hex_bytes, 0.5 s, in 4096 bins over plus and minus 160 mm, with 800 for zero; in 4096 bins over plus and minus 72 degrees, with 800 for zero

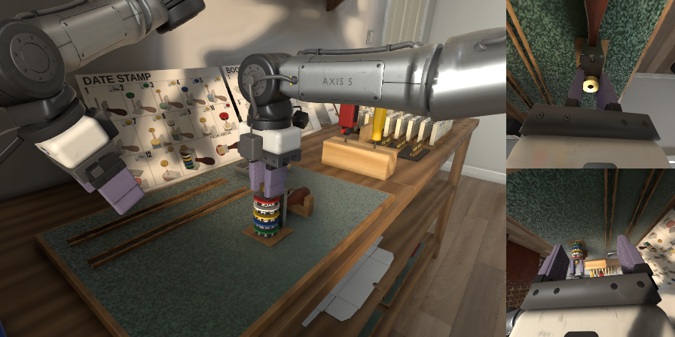R -187 179 375, 29 90 33, -75 0 66, 80. L 26 222 481, 0 100 0, 66 0 -75, 23. Base. Camera 1157, 0 37 93, 100 -1 0

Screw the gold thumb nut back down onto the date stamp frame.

8008008008008008002778008008007FE7FFE73CEE800800800
